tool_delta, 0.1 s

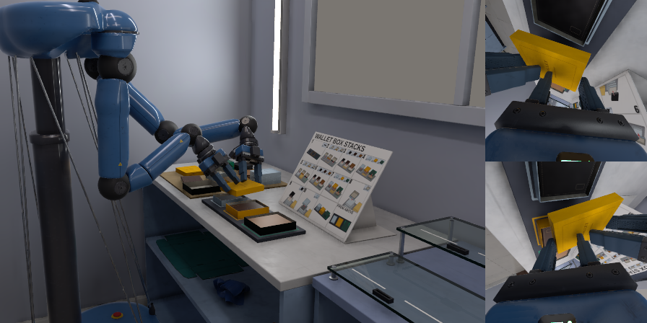R -36 411 1519, 63 76 -16, 63 -38 68, 41. L 33 408 1571, 6 79 -60, 84 29 46, 52. Base. Camera 513, 0 21 98, 100 -1 0

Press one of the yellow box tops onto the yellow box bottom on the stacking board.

R499503500498500501499 L501496502502500500498 B505500487
